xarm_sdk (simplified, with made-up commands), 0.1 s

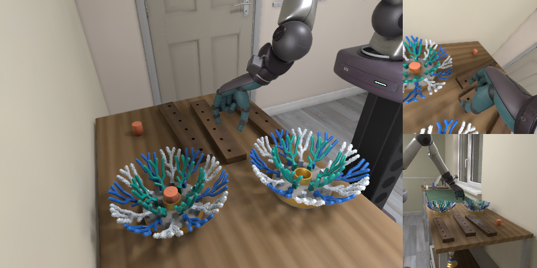R 573 28 158, 16 11 -98, 56 -83 0, 31, tips 15 15 124, 15 79 125, 7 44 74, -10 40 66, -22 39 59. Base. Camera 810 531 508, -25 -78 -57, -94 34 -6
arm.set_servo_cartesian([573.3, 28.0, 157.7, -179.9, -10.9, 33.7])
arm.set_gripper_position(277)
arm.move_thumb(15.0, 14.9, 124.4)
arm.move_index(15.2, 78.8, 125.3)
arm.move_middle(6.5, 43.7, 74.3)
arm.move_ring(-9.7, 39.8, 65.9)
arm.move_little(-21.6, 38.9, 59.4)
base.move(0.0, 0.0, 0.0)

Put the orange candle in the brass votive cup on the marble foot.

arm.set_servo_cartesian([623.1, -42.7, 157.9, -179.9, -8.6, 37.7])
arm.set_gripper_position(276)
arm.move_thumb(15.2, 15.1, 124.4)
arm.move_index(15.4, 78.9, 125.2)
arm.move_middle(6.5, 43.8, 73.6)
arm.move_ring(-9.7, 39.9, 65.2)
arm.move_little(-21.1, 39.0, 58.8)
base.move(0.1, 0.0, 0.0)
